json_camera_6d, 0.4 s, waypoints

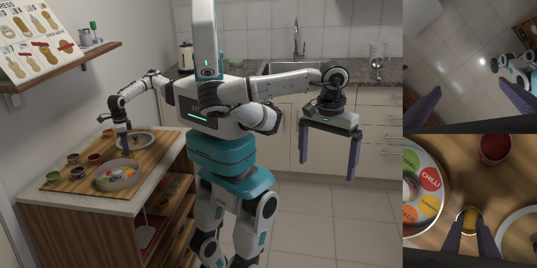R -353 90 1626, 9 89 44, -21 -41 89, 26. L 341 90 942, 9 89 44, -69 -27 68, 128. Base. Camera 811, -9 -89 -44
{"right": {"position": [-0.353, 0.090, 1.626], "rotation": [-0.973, 0.173, -0.155, -0.214, -0.413, 0.885], "gripper": 0.026}, "left": {"position": [0.341, 0.090, 0.942], "rotation": [-0.721, 0.361, -0.591, -0.687, -0.265, 0.676], "gripper": 0.128}, "base": [0.000, 0.000, 0.000]}

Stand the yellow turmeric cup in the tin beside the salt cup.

{"right": {"position": [-0.354, 0.077, 1.618], "rotation": [-0.973, 0.172, -0.156, -0.215, -0.413, 0.885], "gripper": 0.030}, "left": {"position": [0.341, 0.090, 0.942], "rotation": [-0.721, 0.361, -0.591, -0.687, -0.265, 0.676], "gripper": 0.128}, "base": [0.000, 0.000, 0.000]}
